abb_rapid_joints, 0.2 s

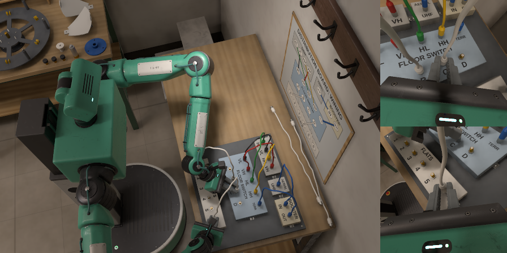R joints 99 88 -118 125 119 -37 -55, 454 -302 51, 28 70 -66, 93 -37 0, 13. L joints 102 -6 -117 103 40 -66 110, 547 -185 54, 71 -28 -64, -36 -93 0, 13. Torso joints 607. Base. Camera 460 -741 1542, -4 50 -87, 99 -7 -9
T_ROB_R: MoveAbsJ [99.1,88.2,-117.6,124.7,118.9,-36.7,-54.7], vmax, fine, tool0;
T_ROB_R: g_MoveTo 13.2;
T_ROB_L: MoveAbsJ [102.3,-5.8,-116.9,103.3,40.4,-66.4,110.2], vmax, fine, tool0;
T_ROB_L: g_MoveTo 13.2;
Set_torso [606.6];
Set_base [0.0,0.0,0.0];

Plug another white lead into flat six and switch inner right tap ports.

T_ROB_R: MoveAbsJ [98.1,87.3,-118.2,124.1,118.7,-35.8,-55.0], vmax, fine, tool0;
T_ROB_R: g_MoveTo 0.0;
T_ROB_L: MoveAbsJ [101.3,-6.1,-117.3,102.3,40.8,-65.7,109.6], vmax, fine, tool0;
T_ROB_L: g_MoveTo 0.0;
Set_torso [605.4];
Set_base [0.0,-0.1,0.0];
